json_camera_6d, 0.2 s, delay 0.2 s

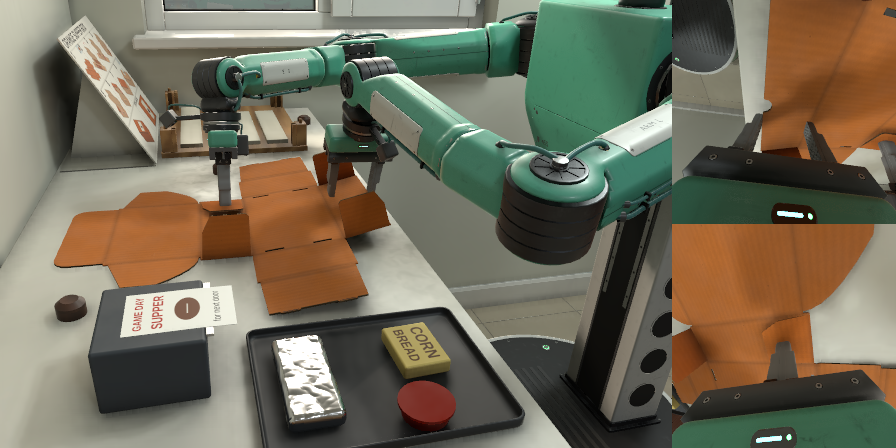R -198 -45 1009, 2 99 17, -22 -16 96, 0. L 28 -64 1001, -12 73 67, -97 4 -22, 62. Base. Camera 421, 2 -90 -43
{"right": {"position": [-0.198, -0.045, 1.009], "rotation": [-0.976, 0.054, -0.209, -0.215, -0.164, 0.963], "gripper": 0.000}, "left": {"position": [0.028, -0.064, 1.001], "rotation": [0.192, 0.679, -0.709, -0.974, 0.045, -0.222], "gripper": 0.062}, "base": [0.000, 0.000, 0.000]}

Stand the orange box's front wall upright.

{"right": {"position": [-0.196, -0.033, 1.015], "rotation": [-0.976, 0.068, -0.209, -0.218, -0.169, 0.961], "gripper": 0.000}, "left": {"position": [-0.003, -0.071, 0.984], "rotation": [0.174, 0.884, -0.435, -0.973, 0.085, -0.217], "gripper": 0.059}, "base": [0.000, 0.000, 0.000]}
